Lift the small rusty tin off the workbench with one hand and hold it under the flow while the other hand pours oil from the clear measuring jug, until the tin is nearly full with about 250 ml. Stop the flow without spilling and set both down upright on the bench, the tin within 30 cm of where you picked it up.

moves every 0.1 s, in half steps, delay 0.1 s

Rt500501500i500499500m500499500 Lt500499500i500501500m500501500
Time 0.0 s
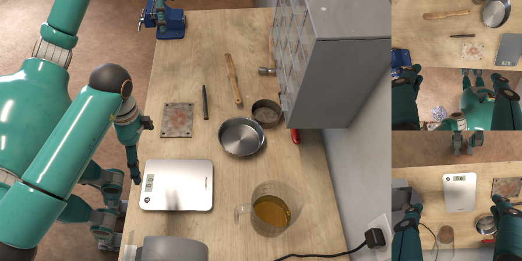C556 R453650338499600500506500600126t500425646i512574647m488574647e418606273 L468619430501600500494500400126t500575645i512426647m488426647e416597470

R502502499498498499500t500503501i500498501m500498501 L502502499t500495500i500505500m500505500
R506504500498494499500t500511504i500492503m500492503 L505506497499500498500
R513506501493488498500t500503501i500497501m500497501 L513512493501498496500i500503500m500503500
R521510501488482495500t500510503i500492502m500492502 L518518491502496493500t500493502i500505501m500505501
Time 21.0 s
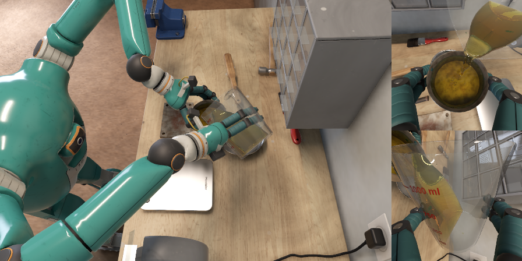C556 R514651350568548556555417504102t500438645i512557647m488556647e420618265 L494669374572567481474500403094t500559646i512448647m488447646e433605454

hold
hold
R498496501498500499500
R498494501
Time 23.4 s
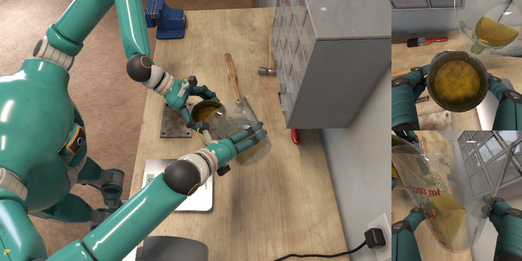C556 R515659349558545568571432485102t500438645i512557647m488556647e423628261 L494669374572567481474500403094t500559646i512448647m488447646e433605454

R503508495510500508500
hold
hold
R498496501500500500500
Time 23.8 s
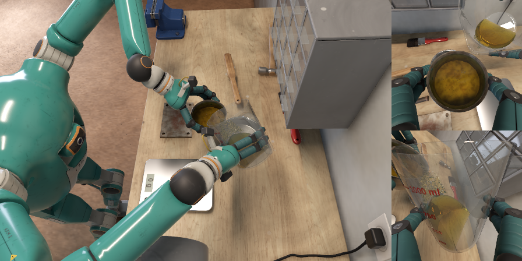C556 R516661348556544570575436481102t500438645i512557647m488556647e424633260 L494669374572567481474500403094t500559646i512448647m488447646e433605454

Lt500491501i500510500m500511500
hold
hold
Lm500510500
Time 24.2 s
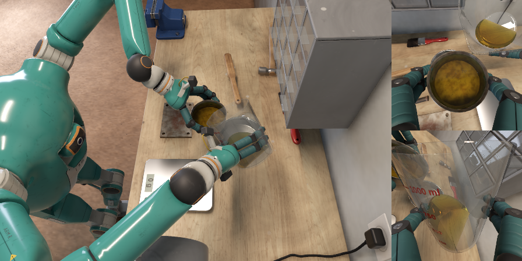C556 R516661348556544570575436481102t500438645i512557647m488556647e424633260 L494669374572567481475500403094t500559646i512448646m488448646e433605454

Lt500492500i500509500m500509500
Li500508500
Lt500492501
Lt500493501m500508500
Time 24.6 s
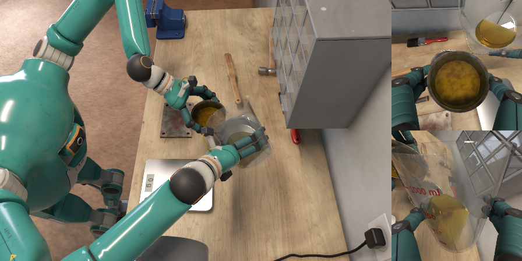C556 R516661348556544570575436481102t500438645i512557647m488556647e424633260 L494669374572567481474500403094t500560645i512449646m488448646e433605454

Lt500494501i500506500m500507500
Lt500494501m500506500
Lt500495501i500505500
hold
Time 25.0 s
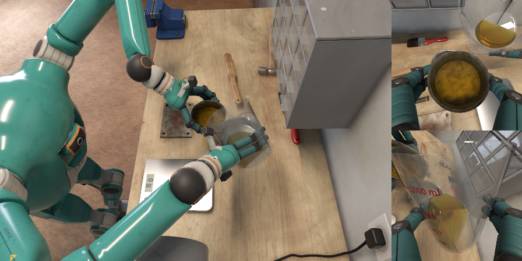C556 R516661348556544570575436481102t500438645i512557647m488556647e424633260 L494669374572567481474500403095t500560645i512449646m488448646e433605454

Lm500505501
Lt500495501
hold
Lt500494501m500506500
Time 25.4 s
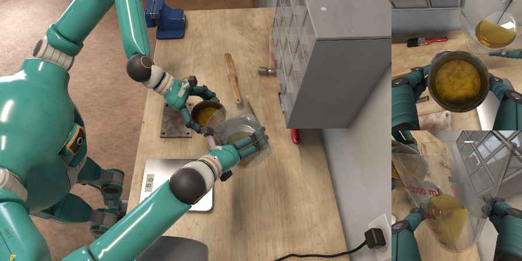C556 R516661348556544570575436481102t500438645i512557647m488556647e424633260 L494669374572567481474500403095t500561645i512449646m488449647e433605454

Lt500492501i500506500m500507500
hold
hold
hold
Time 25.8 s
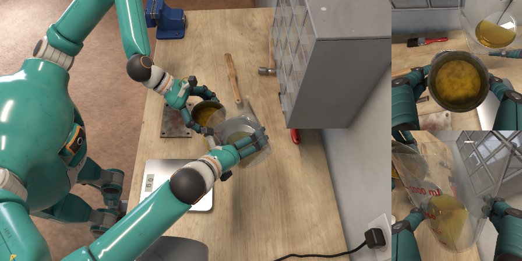C556 R516661348556544570575436481102t500438645i512557647m488556647e424633260 L494669374572567481474500403094t500561645i512449646m488449647e433605454

Lt500493501m500506500
hold
hold
R500500500502502501500 L503500505
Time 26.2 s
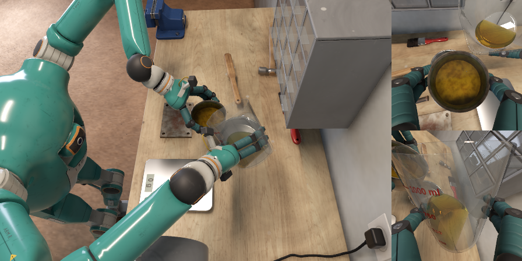C556 R516661348556544570575436481102t500438645i512557647m488556647e424633260 L494669374572567481474500403094t500561645i512449646m488449647e433605454

R503502497503504503500 L506502509
R505506497505508503500 L512504515
R507508494509512504500 L516506521
R508512492512518507500 L522510527e498506515
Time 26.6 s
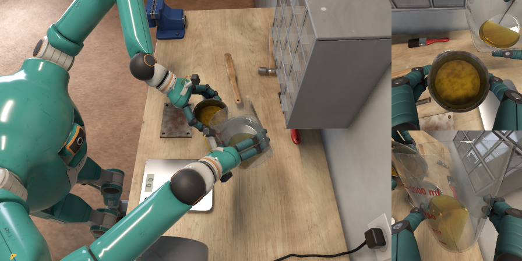C556 R517662347558543569575439475102t500438645i512557647m488556647e424633260 L497669377572567481475500403094t500561645i512449646m488449647e433606456

R512514491515520509500 L527512532
R514516492517524510500 L532512537
R516522492520526511500 L535516540500498500500
R515518494521524509500 L535514540
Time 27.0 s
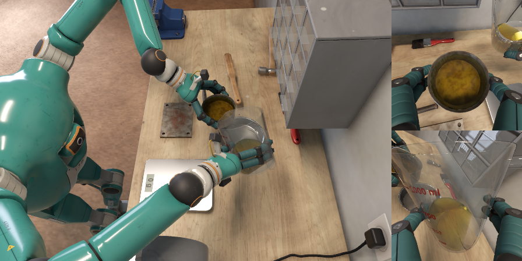C556 R520666345566540564573448456102t500438645i512557647m488556647e423628262 L503673384572567481475500403094t500561645i512449646m488449647e433609460

R514518490519524509500e504424561 L533514539
R517514485520526507500e506444556 L533514541
R518520483520528507500t500532500i500479500m500479500e513468548 L536516542
R519518487520528505500e515482540 L538514542500498500500
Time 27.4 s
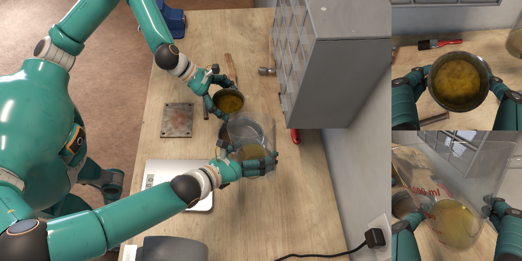C556 R524670343575534556566460436102t500438645i512558647m488556647e424614273 L511676393572567482475500403094t500561645i512449646m488449647e434613465

R518520489520528505500e516496531 L536518542t500494501
R518520489522528505500e519506524 L536514542
R517522487521528503500e519514518 L536516544
R517518487523528500500e520520513 L538514542
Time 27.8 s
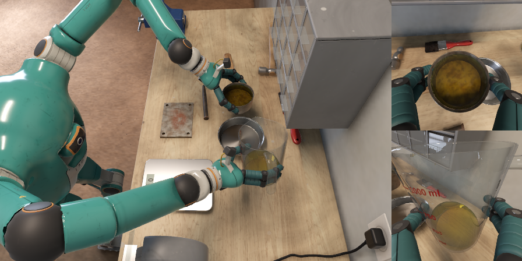C556 R528674340585529544551474418102t500438645i512558647m488557647e427613279 L519680402572567482476500403095t500561645i512449646m488449647e434617469

R518520489523526500500e521526509 L538516542
R518518489520526499500e522532507 L538514542500498500500
R518520489520528497500e523534508 L536516544
R518522489518530497500e526540512 L537518546
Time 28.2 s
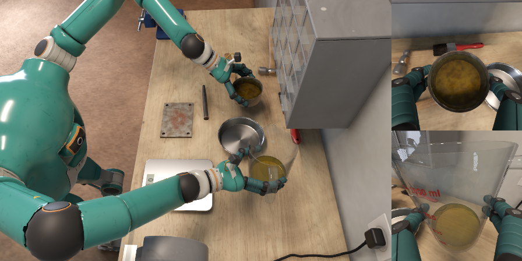C556 R533679337593522528531490405102t500439645i512558647m488557647e433620282 L529685413572568483477500403095t500561645i512449646m488449647e435621471

R520520491514530496500e523540510 L539516546
R518524489510526497500e526538520 L536522542
R516528490508524498500e524530527 L532526537499498498500
R513532493506520498500e522528527 L527532530
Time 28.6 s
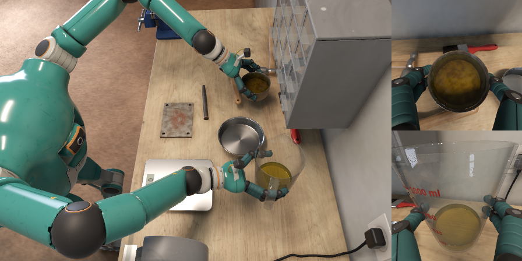C556 R537684334597519512513498401102t500439645i512558647m488557647e437626284 L536689421572567483477500403095t500561645i512449646m488449647e436624472

R509534496504514499500e519526526 L521536524
R507530496502510499500 L512534515
R503534497500506500500 L506536509
R502528499e507532496 L503528503
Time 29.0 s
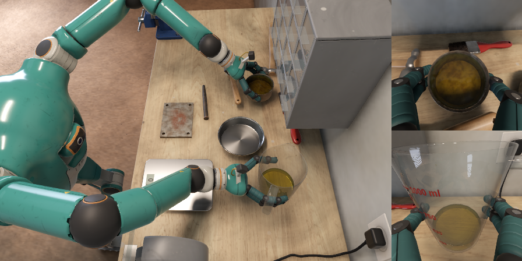C556 R539692333598518502502500400102t500439645i512558646m488557647e441633290 L541698426572567483478500403095t500561645i512449646m488449647e439630471

R500524500e505534488 L500526500
R499516496e504524493 L498518501
R498510501500500500500 L498510501
R495518497 L498508499
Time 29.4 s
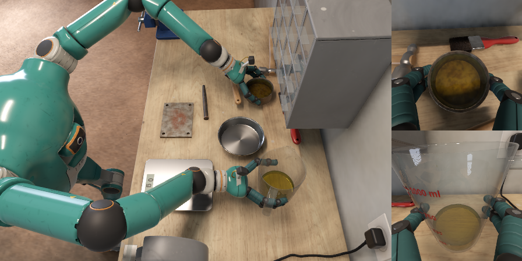C556 R540696334598517502502500400102t500439645i512558646m488557647e442638289 L541702426572567483478500403095t500561645i512449646m488449646e440632471

L499504496
R498512492 L499504496i500505500m500505500
hold
Lt500494501
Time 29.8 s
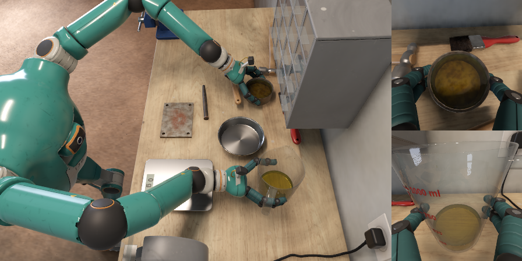C556 R539696334598517502502500400102t500439645i512558646m488557647e442638289 L541702426573567483478500403095t500561645i512449646m488449646e440633471

hold
Lt500495501
R499512490t500525501i500483501m500482501 Li500504501
R499508490t500510501i500493501m500493501 Lt500498501i500500501m500501501
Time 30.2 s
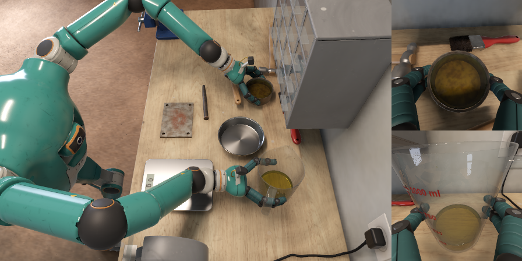C556 R539696334598517502502500400102t500439645i512558646m488557647e442638289 L541702426573567483478500403095t500561645i512449646m488449646e440633471

R499502490t500499500i500501500m500501500 L499500496t500504501i500491501m500491501
R499500490t500498500i500502500m500502500 Lt500506501i500484500m500486501
Rt500497500i500503500m500503500 Lt500506501i500485500m500485500
Rt500497500i500504500m500504500 Lt500506500i500490499
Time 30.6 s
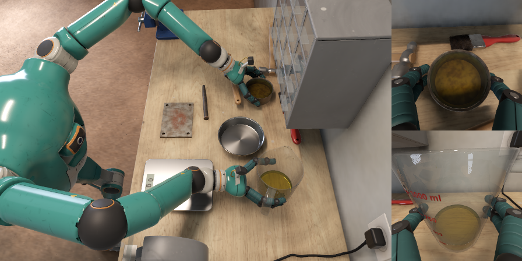C556 R539696334598518502502500400107t500436645i512560646m488559647e442638289 L541703426572567483478500403110t500566646i512439647m488439647e440633471

Rt500491500i500510500m500511500
Rt500493500
Lt500500499
Lt500499500
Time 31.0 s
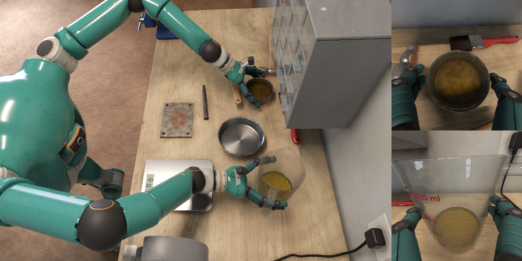C556 R539695333598518502502500400125t500428645i512570646m488569647e442637289 L541702426572567483478500403121t500570646i512432647m488432647e440633471

Rt500501500
hold
hold
R491500496 L496494499
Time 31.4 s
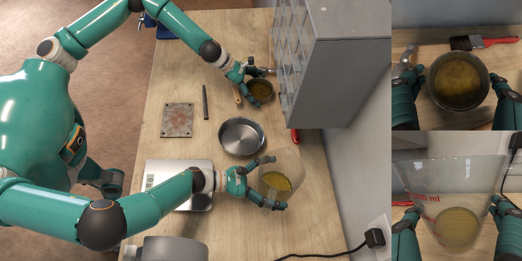C556 R539695333598518502502500400125t500428645i512571646m488570647e442637289 L541702426572567483478500403120t500569646i512432647m488432647e440633471

R481498499 L490488501
R467492500500498500500 L480474501e483476513
R452488504 L470464504
R438482508500496500500 L462454506
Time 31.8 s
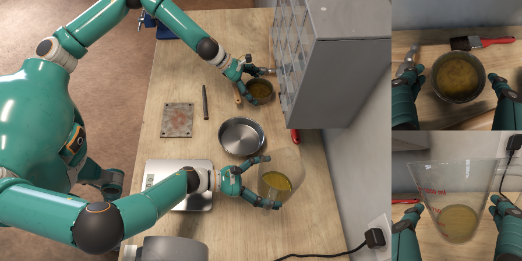C556 R534694334598518503503500400125t500429645i512571646m488570647e441636287 L538698426573567483478500403120t500569646i512432647m488432647e438630473

R431482512500496500500 L459450509
R433470511500496500500 L461440510
R436464509500496500500 L465438507
R446460506 L470440506
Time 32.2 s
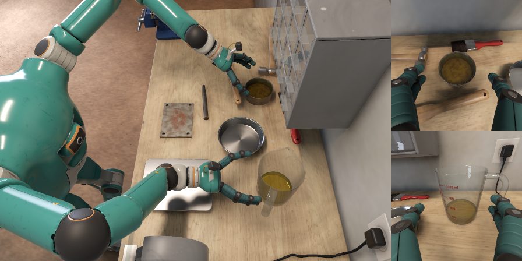C556 R520689336598518506506500400125t500429645i512571646m488570647e437629282 L529687429573567484478500402120t500569646i512432646m488432647e430624479

R458460505 L479446506e474476511
R474464503 L486460504
R485474500 L490474501
R494486500 L496486501
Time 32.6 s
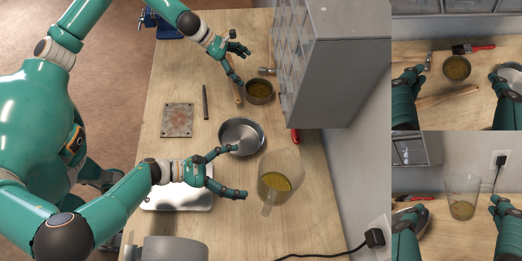C556 R512681336598518506506500400125t500429645i512571646m488570647e433623278 L525676429573567484478500403120t500569646i512432646m488432647e424619482

R498496501
R500500500
hold
L499500498
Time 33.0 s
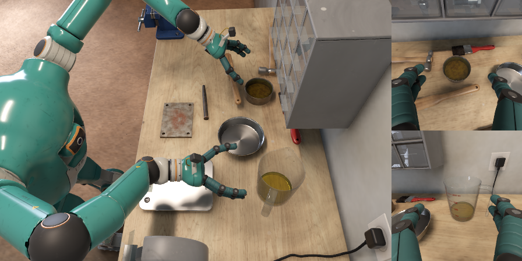C556 R511679336598518506506500400125t500429645i512571646m488570647e432622278 L525675430572567484478500403120t500569646i512432646m488432647e423619483

hold
hold
R502502499
hold
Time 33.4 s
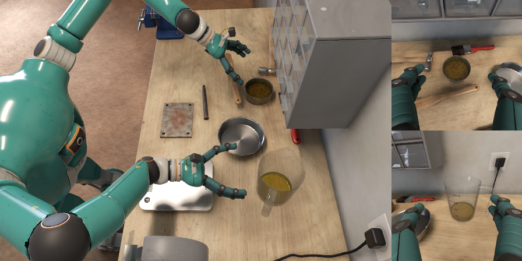C556 R511679336598518506506500400125t500429645i512571646m488570647e432622278 L524675429572567484478500402120t500569646i512432646m488432647e423619483

hold
hold
hold
hold
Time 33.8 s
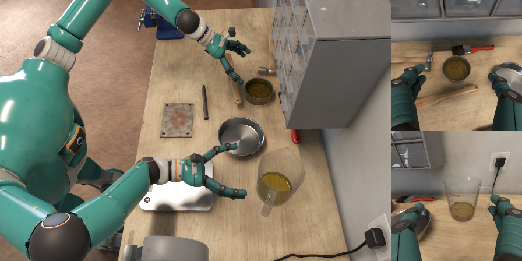C556 R511679336598518506506500400125t500429645i512571646m488570647e432622278 L524675429572567484478500403120t500569646i512432646m488432647e423619483

hold
hold
hold
hold
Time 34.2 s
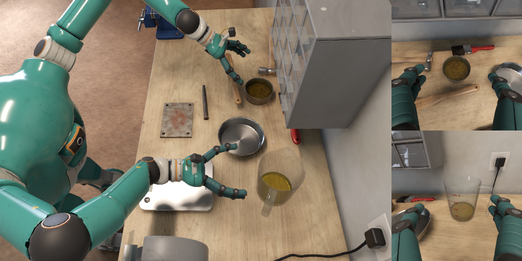C556 R511680336598518506506500400125t500429645i512571646m488570647e432622278 L524675429572567484478500403120t500569646i512432646m488432647e423619483

hold
hold
hold
hold
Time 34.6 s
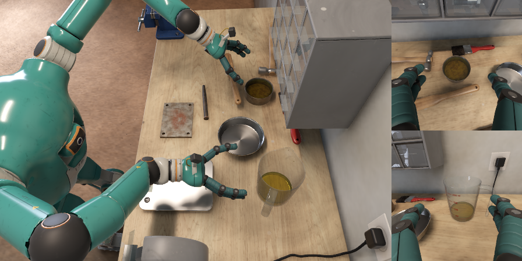C556 R511680336598518506506500400125t500429645i512571646m488570647e432622278 L524675429572567484478500403120t500569646i512432646m488432647e423619483

hold
hold
hold
hold
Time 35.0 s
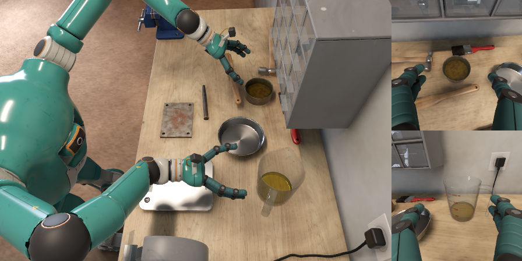C556 R511680336598518506506500400125t500429645i512571646m488570647e432622278 L524675429572567484478500403120t500569646i512432646m488432647e423619483

done
